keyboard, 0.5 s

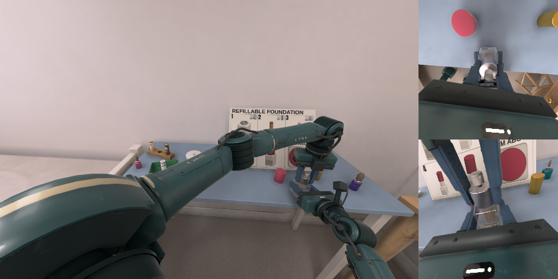R 356 413 407, -3 21 98, 100 1 3, 44. L 356 373 395, 0 100 2, 97 0 -22, 34. Base. Head 44 28. Camera 1212, 0 46 89, 100 0 0

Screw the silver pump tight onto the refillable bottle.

R> x23 L> e61 j1 x10
